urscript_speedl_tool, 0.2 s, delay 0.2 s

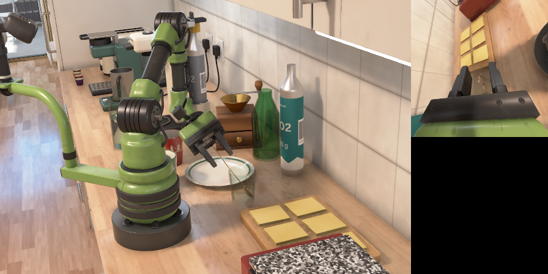R -2 512 1183, 50 46 -73, -84 48 -27, 36. Camera 653, -2 37 93, 100 7 0

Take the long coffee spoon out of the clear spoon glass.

speedl(in_tool([0.000, 0.000, 0.000, 0.00, 0.00, 0.00]), a=5)
rq_move(254)
